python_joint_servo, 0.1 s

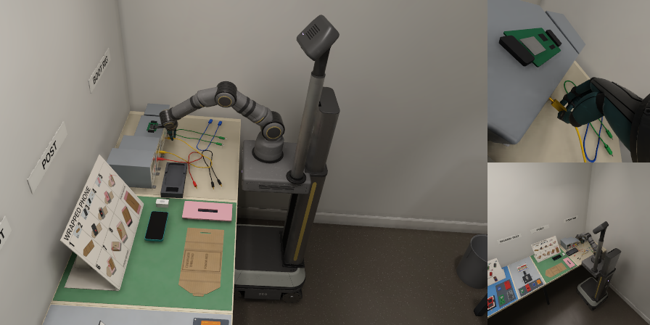R joints -7 47 -15 84 -32 57 109, 526 -138 54, -4 0 -100, -7 -100 1, 6, tips 12 28 104, 20 48 105, 5 45 105. Torso joints 588. Base. Camera 264 1514 1314, -5 -76 -65, -100 0 8
arm.servo_j([-0.116, 0.816, -0.254, 1.471, -0.565, 0.997, 1.909])
arm.gripper.move(0.006)
arm.move_thumb(0.012, 0.028, 0.104)
arm.move_index(0.020, 0.048, 0.105)
arm.move_middle(0.005, 0.045, 0.105)
torso.move(0.588)
base.move(0.000, 0.000, 0.000)

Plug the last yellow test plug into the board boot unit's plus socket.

arm.servo_j([-0.110, 0.846, -0.249, 1.417, -0.557, 1.018, 1.897])
arm.gripper.move(0.000)
arm.move_thumb(0.013, 0.040, 0.100)
arm.move_index(0.019, 0.042, 0.103)
arm.move_middle(0.005, 0.040, 0.102)
